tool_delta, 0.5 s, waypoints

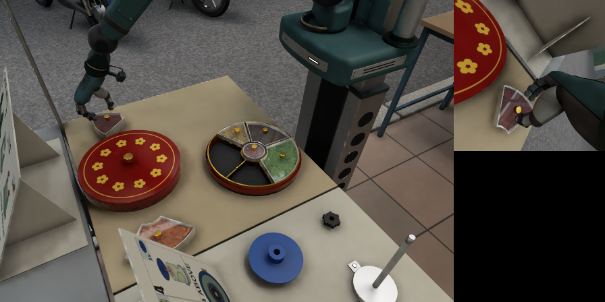R -383 627 805, 13 96 26, -85 24 -46, 42, tips 15 17 125, 24 74 126, 7 73 126. Base. Camera 701, 0 70 71, 100 -1 0

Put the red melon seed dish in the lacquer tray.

R498493514476525545485t500510500i500492500m500494500
